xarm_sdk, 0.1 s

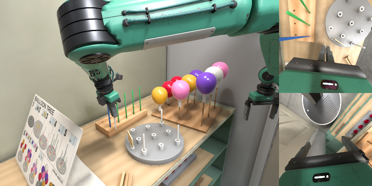R 202 -99 121, 0 0 -100, 50 87 0, 110. L 529 484 177, 4 -20 -98, -98 -19 0, 6. Base. Camera -136 722 569, 80 -45 -39, -51 -86 -5
right.set_servo_cartesian([202.2, -99.2, 121.3, -180.0, 0.2, 149.9])
right.set_gripper_position(850)
left.set_servo_cartesian([529.3, 484.2, 176.5, 179.8, -11.8, -78.8])
left.set_gripper_position(44)
base.move(0.0, 0.0, 0.0)

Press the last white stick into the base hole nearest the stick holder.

right.set_servo_cartesian([202.5, -99.1, 121.3, -180.0, 0.1, 150.0])
left.set_servo_cartesian([524.2, 437.7, 163.5, 179.8, -11.8, -78.8])
left.set_gripper_position(0)
base.move(-0.1, 0.0, 0.0)
